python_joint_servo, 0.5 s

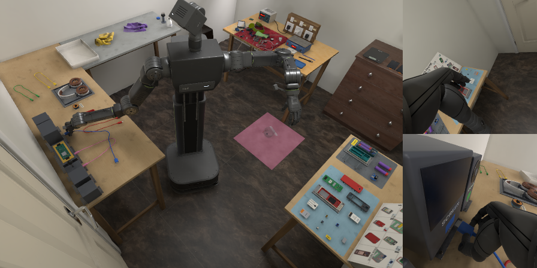R joints -7 28 83 59 -21 -53 87, 23 -794 27, 21 -38 -90, -88 -48 0, 7, tips 17 26 90, 15 52 92, 6 38 53, -8 36 47, -19 35 43. L joints -55 74 70 128 76 -72 25, 393 410 344, 0 0 -100, -100 0 0, 81, tips 13 10 103, 18 -89 104, 3 -90 105, -11 -90 102, -24 -88 86. Torso joints 819. Base. Camera 1083 -218 1213, -60 16 -79, 21 98 4
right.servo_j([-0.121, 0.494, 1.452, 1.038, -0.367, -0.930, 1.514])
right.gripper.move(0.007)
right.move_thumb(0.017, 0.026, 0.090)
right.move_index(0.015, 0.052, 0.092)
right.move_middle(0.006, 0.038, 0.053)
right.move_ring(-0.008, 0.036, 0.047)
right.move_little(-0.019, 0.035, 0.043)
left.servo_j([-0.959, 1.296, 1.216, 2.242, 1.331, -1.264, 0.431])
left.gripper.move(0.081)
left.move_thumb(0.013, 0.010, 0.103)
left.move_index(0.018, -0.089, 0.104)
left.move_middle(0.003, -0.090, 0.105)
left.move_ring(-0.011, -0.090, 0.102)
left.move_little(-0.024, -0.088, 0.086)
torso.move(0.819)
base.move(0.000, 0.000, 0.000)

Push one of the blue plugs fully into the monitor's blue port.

right.servo_j([-0.136, 0.498, 1.442, 1.019, -0.340, -0.886, 1.479])
right.gripper.move(0.000)
right.move_thumb(0.017, 0.039, 0.084)
right.move_index(0.018, 0.037, 0.084)
right.move_middle(0.006, 0.038, 0.051)
right.move_ring(-0.008, 0.037, 0.047)
right.move_little(-0.019, 0.036, 0.042)
